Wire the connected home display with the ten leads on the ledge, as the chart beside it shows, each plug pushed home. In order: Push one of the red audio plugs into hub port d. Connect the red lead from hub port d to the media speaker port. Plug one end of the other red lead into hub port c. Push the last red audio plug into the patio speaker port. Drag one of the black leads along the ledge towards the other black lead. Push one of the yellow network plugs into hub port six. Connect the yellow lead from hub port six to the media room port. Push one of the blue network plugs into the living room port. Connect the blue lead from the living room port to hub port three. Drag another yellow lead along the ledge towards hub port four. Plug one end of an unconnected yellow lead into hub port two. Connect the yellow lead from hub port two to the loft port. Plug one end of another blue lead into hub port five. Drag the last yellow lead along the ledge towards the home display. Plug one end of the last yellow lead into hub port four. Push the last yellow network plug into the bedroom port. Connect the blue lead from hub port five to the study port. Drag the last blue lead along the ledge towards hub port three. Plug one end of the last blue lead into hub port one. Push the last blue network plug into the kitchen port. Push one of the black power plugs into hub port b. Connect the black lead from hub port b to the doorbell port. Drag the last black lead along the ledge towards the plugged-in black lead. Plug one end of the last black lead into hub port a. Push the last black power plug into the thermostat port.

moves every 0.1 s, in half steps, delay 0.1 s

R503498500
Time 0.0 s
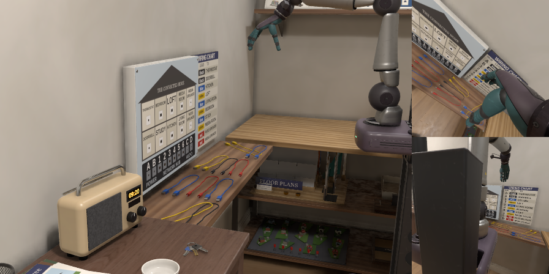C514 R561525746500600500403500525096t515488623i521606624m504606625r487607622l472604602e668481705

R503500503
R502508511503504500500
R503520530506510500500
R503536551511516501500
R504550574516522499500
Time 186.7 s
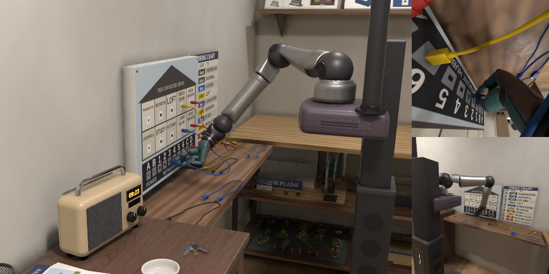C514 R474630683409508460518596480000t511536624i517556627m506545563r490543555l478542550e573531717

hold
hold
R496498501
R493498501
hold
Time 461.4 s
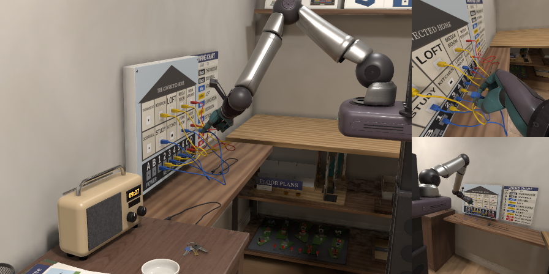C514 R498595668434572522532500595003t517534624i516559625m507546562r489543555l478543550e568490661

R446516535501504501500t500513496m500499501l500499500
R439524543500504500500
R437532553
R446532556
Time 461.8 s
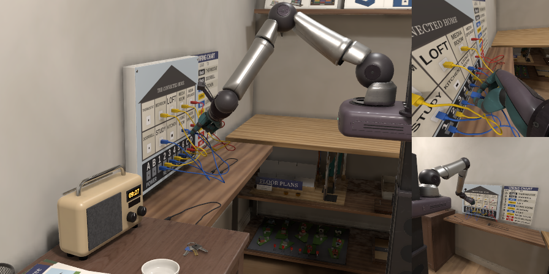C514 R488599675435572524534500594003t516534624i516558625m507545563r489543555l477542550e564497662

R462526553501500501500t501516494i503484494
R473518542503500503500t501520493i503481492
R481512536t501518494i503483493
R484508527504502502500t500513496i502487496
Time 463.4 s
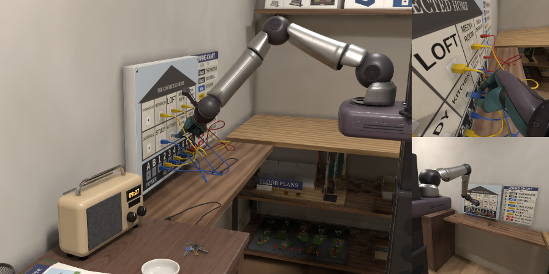C514 R477604687436572526536498593003t515534624i516559626m507545563r489543555l477542550e561506664

R493498504
R493498504
hold
Rt502512497i502487496
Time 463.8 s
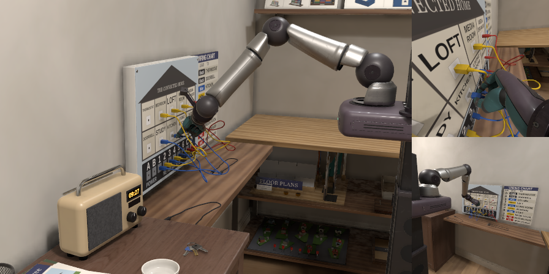C514 R476604687436572526536498593003t514534624i516559626m507545563r489543555l477542550e561507664

Rt502513496i502485495
R499498501t502515495i503483494
Rt502517494i503481493
Rt502519493i503480492
Rt503519493i503479491
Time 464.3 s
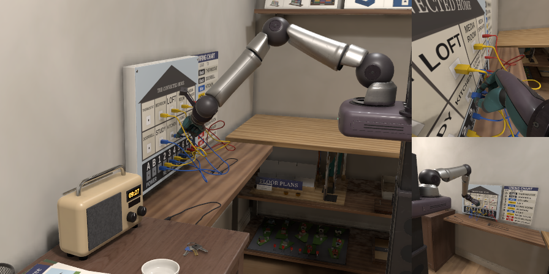C514 R476604687436572526536498593002t514535624i516559626m507545563r489543555l477542550e561507664

hold
Ri504479492
R497498503
R494498502
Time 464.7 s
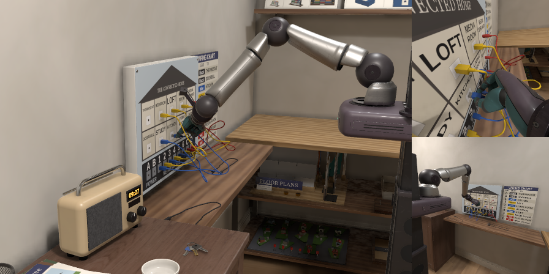C514 R476604687436572526536498593002t514535624i517559626m507545563r489543555l477542550e561507664

R491500502
hold
hold
hold
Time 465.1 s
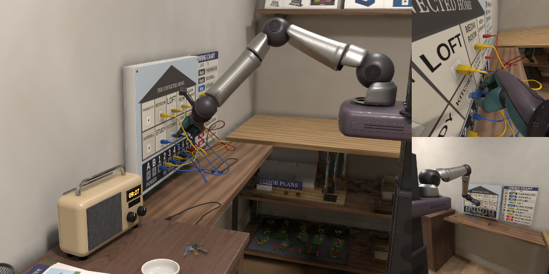C514 R475604688436572526536498593001t514536624i518560626m507545563r489543555l477542550e561508664

R497498500
hold
R496498498500504500500t504524490i503472487l501500501
R495498497500514500500t504529487i504468484
R493498493500522500500i505467484
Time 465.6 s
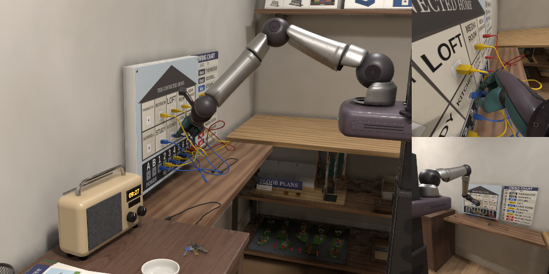C514 R475604688437572528539498592001t513536624i516560626m507545563r489543556l478542551e560508663

R492500494t505529487
R489500497
R487500501t506529487
R484498501
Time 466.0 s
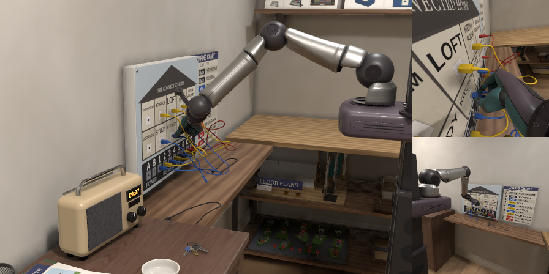C514 R474604687440572533546498589000t512537623i515560626m507545563r489543556l478542551e558511661

R482498500
R482500500
R479500500
R479500500
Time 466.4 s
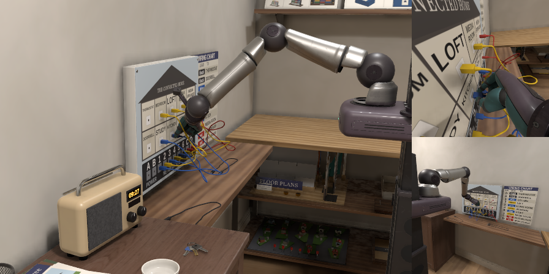C514 R473604687440573533546498589000t510538623i515561627m507545563r489543556l478542551e558512661

hold
Ri507465483
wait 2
R496500498
R503500497
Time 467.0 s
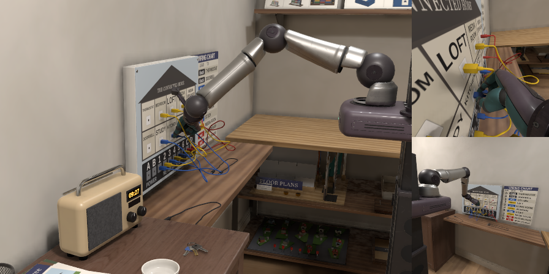C514 R472604687440573533546498589000t510539623i515561627m507545563r489543556l478542551e557513660

R503500497t507519493i505474489m500500502r500499502l500500501
Rt505503499i502491496m500500504r501497506l501498505
Rt504491501i500504498m500498508r501498508
Rt504489501i500505499m500499509r500499507l501498506
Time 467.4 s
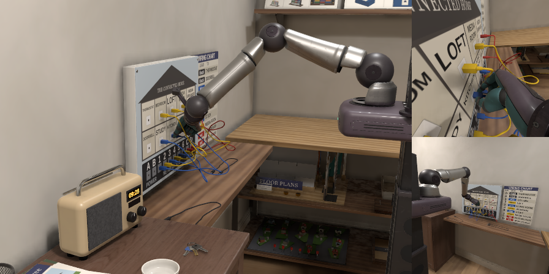C514 R472604687439572533546498589002t513536623i515563626m507544567r490541561l478540555e558512661

Rt503488501i500505499r500500504
Rt500495501m500500502
Ri500501500m499500502r500500501l500500502
Rt499501500i499501500
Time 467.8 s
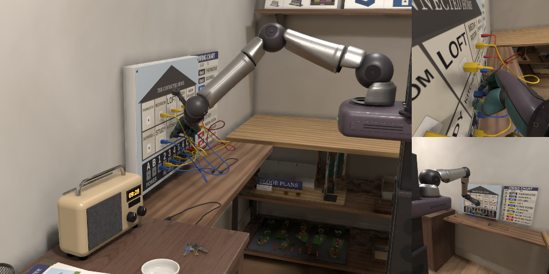C514 R472604687439572533545498589015t515526625i516568625m507543573r490541565l479539559e558512661

Ri499500500
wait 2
R510490499i500499500
R519482494i500498500
R532470488
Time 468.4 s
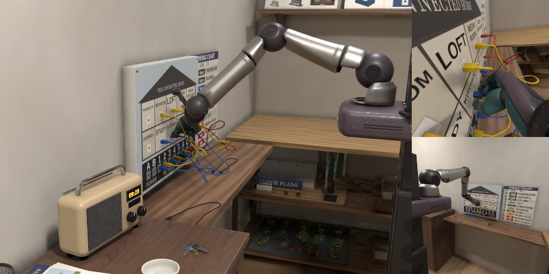C514 R474602686439572533545498589013t515527624i515567625m506543574r490541566l478539560e558510661

R542464478499496501500
R557456468499492501500
R573454459497486500500e540424512
R588452448499480499500e549416513
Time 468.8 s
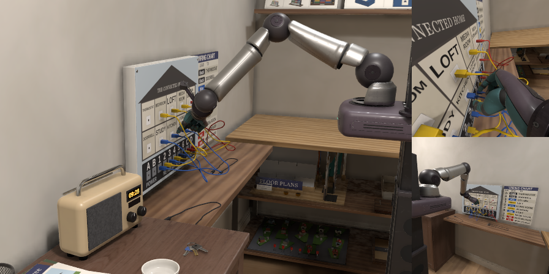C514 R481596681437572530542499591013t515527624i515566625m506543575r490541566l478539560e563500662

R601454442497476497500
R607458434496474496500
R605464425496474493500
R593476412496470490500
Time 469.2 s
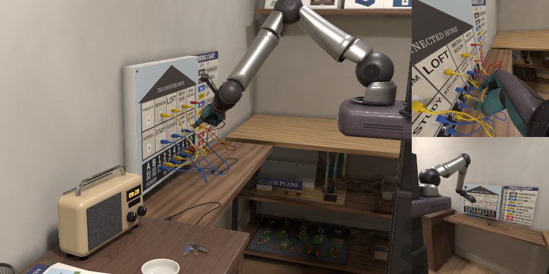C514 R498589670435574519528500596013t515527624i515566625m506543575r490541566l478539560e572485662

R577490400497468487500
R558506387497466484500
R542514379498466483500
R530522374498464483500
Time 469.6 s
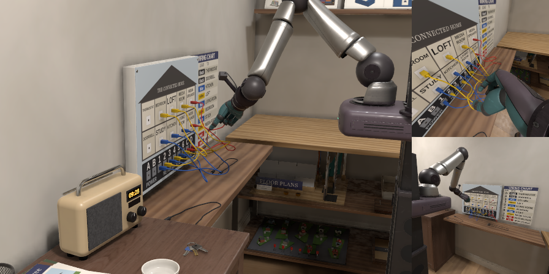C514 R509589651439579506510500600013t515527624i515566625m506543575r490541566l478539560e575479657

R522526374499464484500e472516466
R514532375499464484500
R509534377502466485500
R505532386501470486500
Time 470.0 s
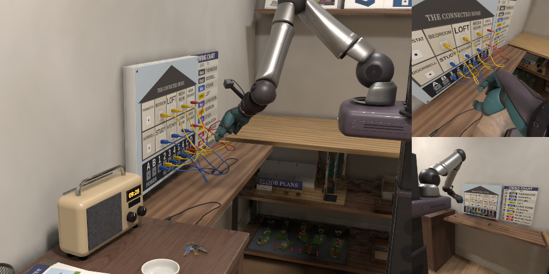C514 R511594629447584494489500599013t515527624i515566625m506543575r490541566l478539560e570483651

R502528400502474487500
R502524421502478490500
R502518439502482493500
R502512463
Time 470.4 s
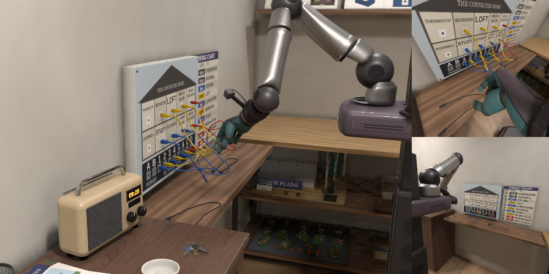C514 R511600613454588488475500597013t515527624i515566625m506543575r490541566l478539560e565487644

hold
hold
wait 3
Rt500496501i499506502
Rt500484502i499518502
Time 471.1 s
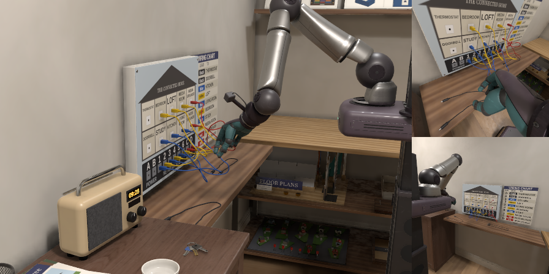C514 R511600612455588488473500596013t515527624i515567625m506543575r490541566l478539560e564488643

Rt500471501i500530500
Rt501467498i501531497
Rt501476496i501521496
Rt500488497
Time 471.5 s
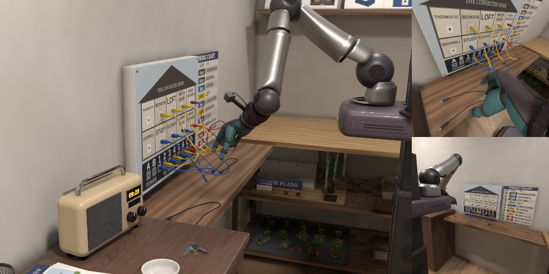C514 R511600612455588488473500596061t515495625i515600625m506543575r490541566l478539560e564488643

Ri500503499
hold
hold
hold
B503502500
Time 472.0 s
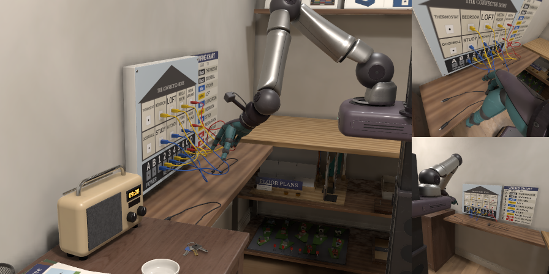C514 R511600612454588488473500596072t515488623i515606624m506543575r490541566l478539560e564488643

B512509500
B523518500
B530524500
B528523500
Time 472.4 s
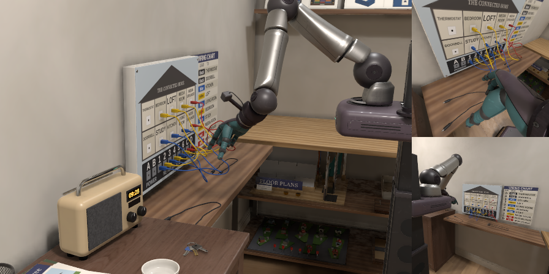C514 R504600609454588487473500596072t515488623i515606624m506543575r490541566l478539560e554488640

B518515500
hold
hold
hold
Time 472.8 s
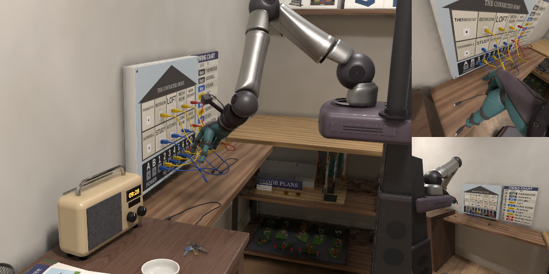C514 R495600606455588488474500596072t515488623i515606624m506543575r490541566l478539560e549487638

hold
hold
hold
hold
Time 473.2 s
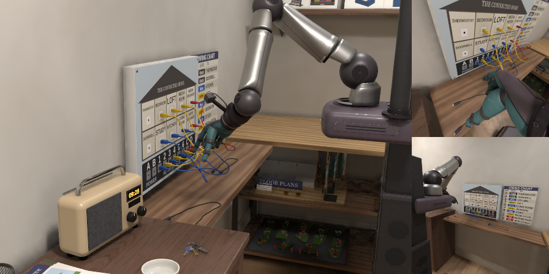C514 R496600606455588488473500596072t515488623i515606624m506543575r490541566l478539560e549488638

hold
hold
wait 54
R503504500500496500500t500506501i500494501
R501510499500492500500t500516501i500483499
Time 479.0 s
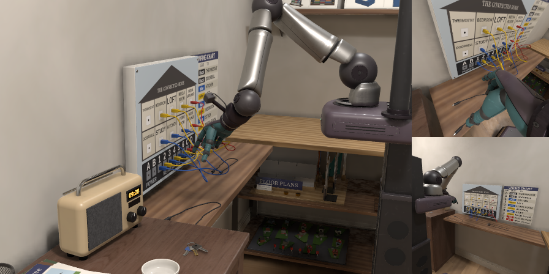C514 R496600606455588487473500596069t515489623i515604624m506543575r490541566l478539560e549488638

R502520496501484499500t500515499i500483497
R500526494500478497500t500512494i500485489
R500536492500472497500t500511488i501487485
R501542489500466497500t501511485i501489488
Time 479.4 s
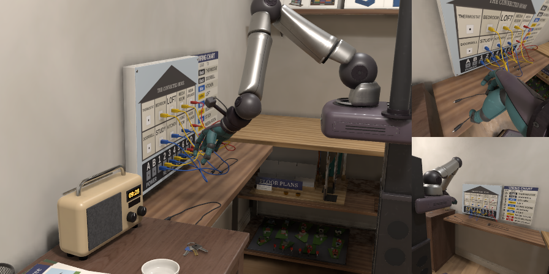C514 R496604605457589483463500593039t515508618i516581614m506543575r490541566l478539560e548490639

R501552486501458499500t501512488i501490494
R499558484503454497500t501512493i501491498
R498560483503450497500t501509497i501494499
R498562483502450496500t501503499i501495499
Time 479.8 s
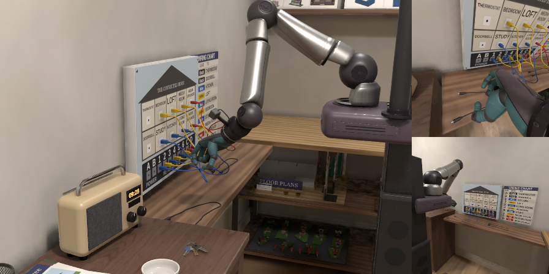C514 R495615601466590473437499578017t517524606i517569608m506543575r490541566l478539560e545495640

R498562483502450496500i500497500
R498562483503450497500t500499500
R498562483503450497500t500503500
R500562482503450497500t500504500
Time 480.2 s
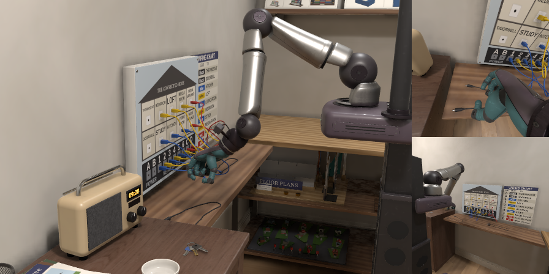C514 R495625598475591467420500560016t517524606i517567608m506543575r490541566l478539560e542503643

R497560481501454499500t500501500i500498499
R498558483503460500500t500504499i501494498m500500498r500500499l501500498
R498558480503468500500t500501499i500498499m500500499r500499500l501500500e485560516
R497558479501474499500t501505499i501496499m500500498r500500498l500500498e485562508
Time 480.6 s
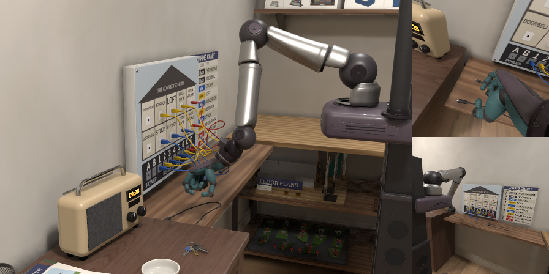C514 R494635595485592464408500538010t517528606i518563607m506543573r490540565l479539559e539511646

R497552479500484500500t500500501i499503501m500501501r500500501l500500501
R497542484
R499524490i499503501
Rm500500501
